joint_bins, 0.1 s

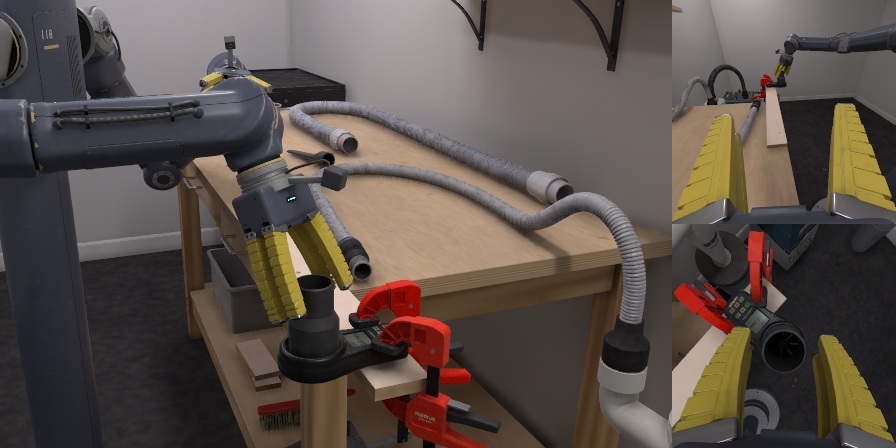R joints 71 67 -72 92 -145 90 28, 654 -577 110, 39 -22 -90, -48 -87 0, 80. L joints 8 30 14 138 -102 85 -47, 407 175 250, 28 -96 -7, -95 -29 11, 110. Camera 733 -1341 478, -6 94 -33, 100 7 0

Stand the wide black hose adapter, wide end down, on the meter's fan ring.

132 128 128 129 128 133 126 185 128 128 128 128 128 128 128 255
